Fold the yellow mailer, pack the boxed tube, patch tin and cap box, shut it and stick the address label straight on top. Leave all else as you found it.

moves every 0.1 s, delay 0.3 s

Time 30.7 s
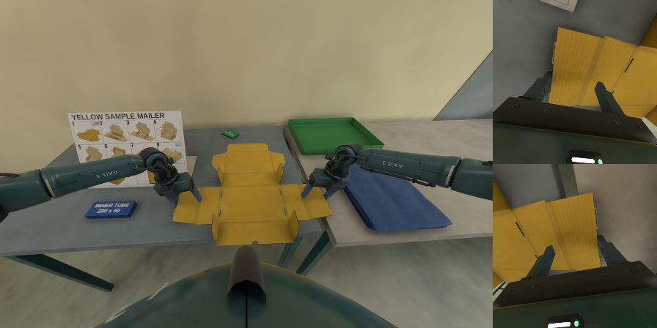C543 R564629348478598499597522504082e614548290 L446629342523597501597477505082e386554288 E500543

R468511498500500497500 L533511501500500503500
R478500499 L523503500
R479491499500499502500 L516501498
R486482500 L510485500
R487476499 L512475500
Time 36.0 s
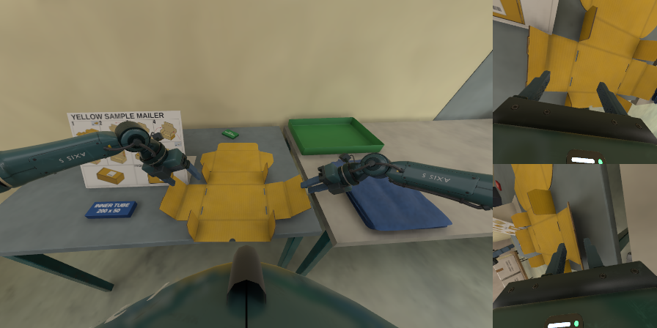C543 R552616347437574526576565500034e625547275 L446605346533592520594466500090e380545283 E500543

L480532501502499491500
L501536500501500495497e503509504
L514535500500500499500
L521533500500500501497
R499501500500500500497 L520531499
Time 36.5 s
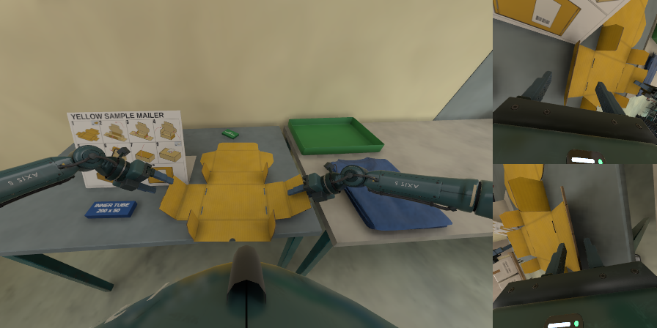C543 R544625347437574526576565500034e621551282 L426614346552581526584446500081e371548265 E500543

L513519500500500500497
R500500500500500500497 L505507500
L504504500500500499497
R500501501500500500497
L504503500500501498497
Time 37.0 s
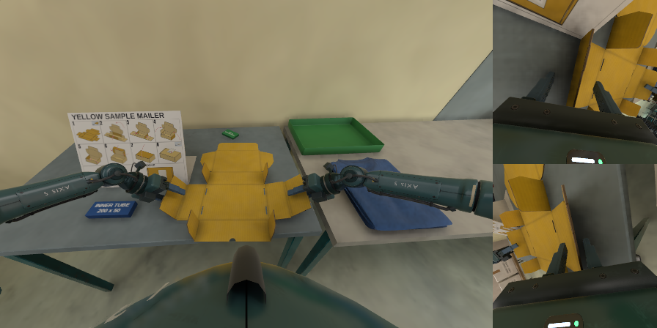C543 R544626347438574526576565500028e621551282 L433627347552581526584446500074e375553271 E500543

R500500500500500500497
L503502500500500499497
R500500500500500500497
L503502500500500499497
R500500500500500500497
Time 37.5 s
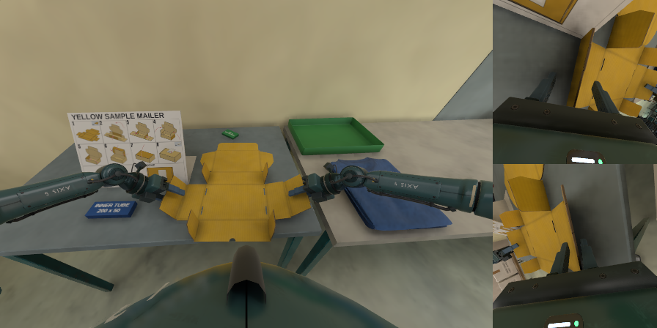C543 R544626347438574526576565500022e620551282 L434628347552581526584446500066e375553271 E500543

L501501501500501499497
R500500501500500500497
L501500501500500499497
R500500500500500500497
L500500500501500499497
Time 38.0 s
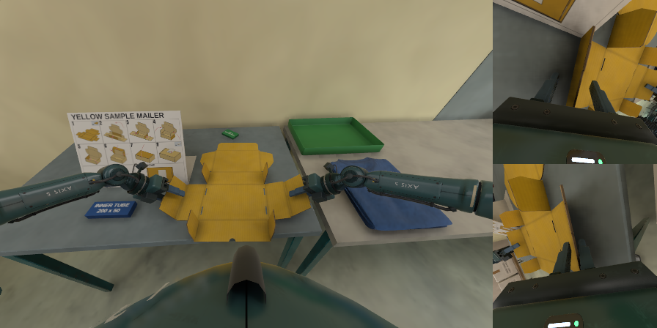C543 R544625347438574526576565500013e621551282 L434628346552582525584446500059e375554271 E500543

R500500500500500500497
L499499500500500500497
R500501500500500500497
L500500501500500500497
hold
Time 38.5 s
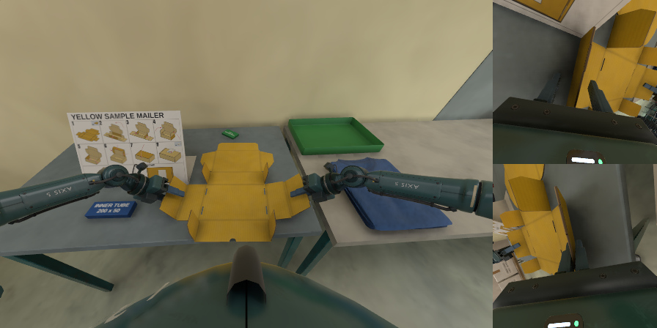C543 R544625347438574526576565500005e621551282 L434628346553581526584445500050e375554271 E500543

R500500500 L500500500500500500497
hold
R500500500500500500507 L500500500500500500497
hold
L500500500500500500497
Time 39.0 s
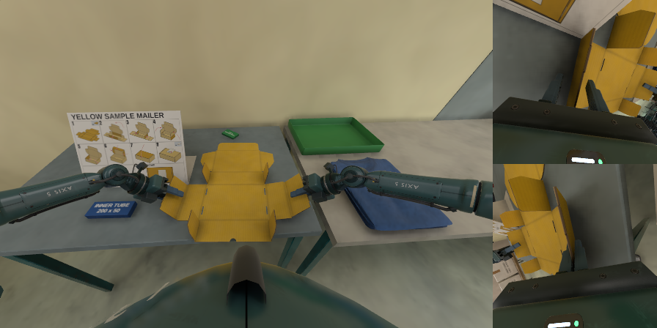C543 R544626347437574526576565500002e621551282 L434628346553581526584445500044e375554271 E500543

hold
L500500500500500500497
hold
L500500500500500500497
hold
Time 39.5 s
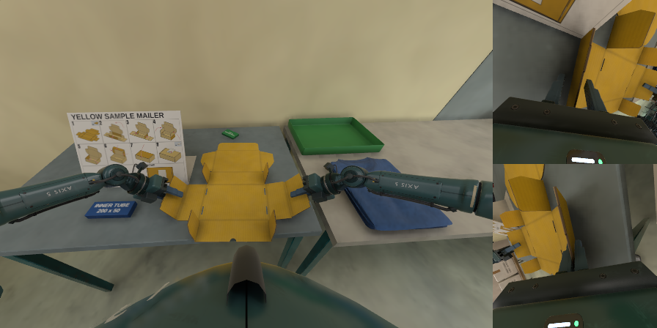C543 R544626347437574526576565500003e621551282 L434628346553581526584445500035e375554271 E500543

L500500500500500500497
hold
L500500500500500500497
hold
L500500500500500500497
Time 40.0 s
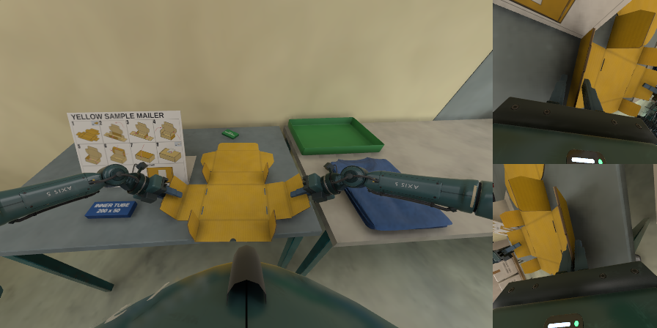C543 R544626347437574526576565500003e621551282 L434628346553581526584445500029e375554271 E500543

hold
L500500500500500500497
hold
L500500500500500500497
hold
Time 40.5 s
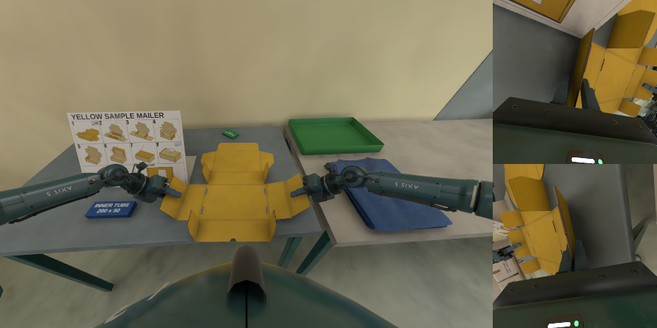C543 R544626347437574526576565500003e621551282 L434628346553581526584445500020e375554271 E500543

L500500500500500500497
hold
L500500500500500500497
hold
L500500500500500500497
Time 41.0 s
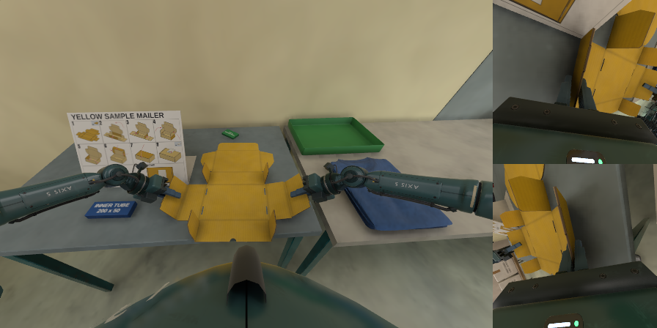C543 R544626347437574526576565500003e621551282 L434628346553581526584445500014e375554271 E500543

hold
L500500500500500500497
hold
hold
R499499500500500499500 L502499500500500501500
